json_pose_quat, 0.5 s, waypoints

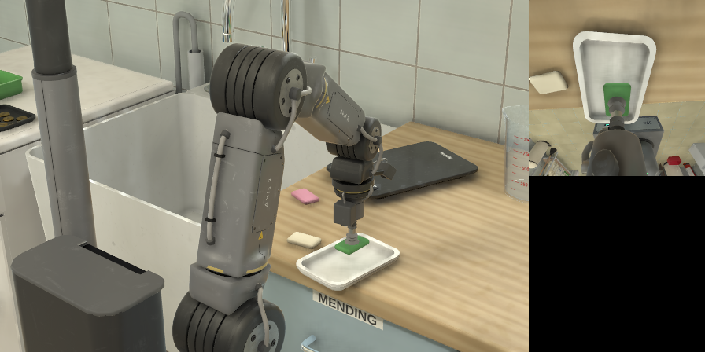R 437 63 47, 0 0 -100, 16 -99 0, 0. Camera -656 -692 789, 68 60 -42, 65 -76 -2
{"arm": {"position": [0.437, 0.063, 0.047], "rotation": [0.002, 0.997, 0.080, 0.002], "gripper": 0.000}}

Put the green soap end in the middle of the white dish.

{"arm": {"position": [0.436, 0.070, 0.043], "rotation": [-0.001, 0.999, 0.050, -0.002]}}
